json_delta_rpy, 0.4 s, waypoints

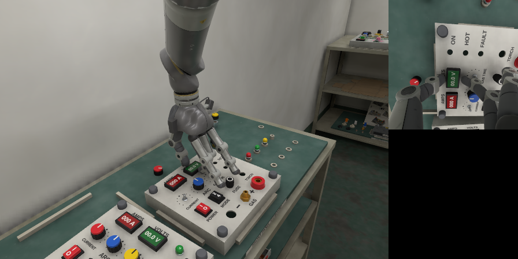R 583 81 80, -5 -1 -100, -100 -2 5, 36, tips 0 -31 175, 30 112 167, 0 28 178, -30 110 169. Base. Camera 179 510 501, 60 -65 -48, -75 -66 -5

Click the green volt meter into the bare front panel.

{"arm": {"position": {"x": -1.9, "y": -0.2, "z": 11.8}, "rotation": {"roll": 0.5, "pitch": -0.5, "yaw": 0.0}, "grip": 0.19, "thumb": {"thumb_x": 0.0, "thumb_y": 2.9, "thumb_z": 0.0}, "index": {"index_x": 0.0, "index_y": 12.2, "index_z": -10.6}, "middle": {"middle_x": 0.0, "middle_y": -3.7, "middle_z": 0.0}, "ring": {"ring_x": 0.0, "ring_y": 15.2, "ring_z": -11.9}}}
